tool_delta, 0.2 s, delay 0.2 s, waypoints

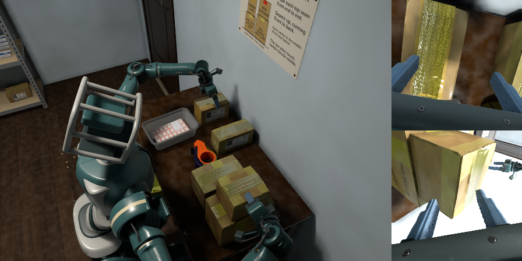R 174 851 470, -10 56 82, -56 -71 42, 58. L 71 983 1134, 27 96 4, 39 -7 -92, 110. Base. Camera 1895, -1 73 68, 100 2 0

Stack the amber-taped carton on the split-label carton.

R500500500500499501500 L510462510508498500500 B501500500
